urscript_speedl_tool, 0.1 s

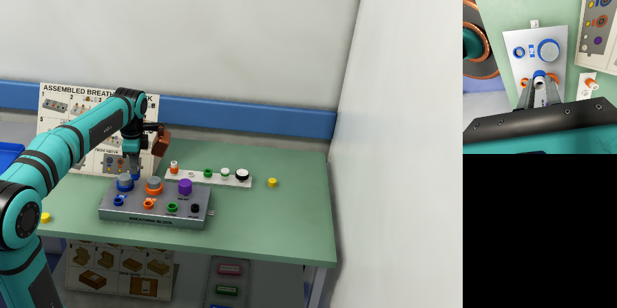R -249 894 1187, 1 100 0, -4 0 100, 21. Base. Camera 1845, 3 57 82, 100 -5 0

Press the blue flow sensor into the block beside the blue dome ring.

speedl(in_tool([0.114, -0.087, 0.088, 0.01, -0.02, -0.26]), a=5)
rq_move(221)
set_base([0.000, 0.000, 0.00])
